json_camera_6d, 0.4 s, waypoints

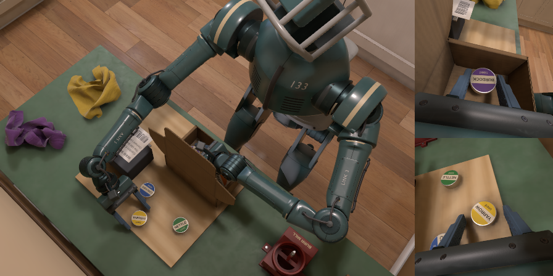R -216 237 1294, 54 74 40, -67 67 -34, 72. L -48 47 1358, -59 -18 79, 67 -66 35, 47. Base. Camera 1290, 2 -46 -89
{"right": {"position": [-0.216, 0.237, 1.294], "rotation": [0.518, 0.087, -0.851, -0.665, 0.666, -0.337], "gripper": 0.072}, "left": {"position": [-0.048, 0.047, 1.358], "rotation": [-0.455, -0.733, -0.506, 0.670, -0.656, 0.348], "gripper": 0.047}, "base": [0.000, 0.000, 0.000]}

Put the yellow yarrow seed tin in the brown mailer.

{"right": {"position": [-0.211, 0.247, 1.300], "rotation": [0.519, 0.088, -0.850, -0.666, 0.665, -0.338], "gripper": 0.045}, "left": {"position": [-0.049, 0.062, 1.388], "rotation": [-0.454, -0.733, -0.507, 0.668, -0.656, 0.350], "gripper": 0.059}, "base": [0.000, 0.000, 0.000]}
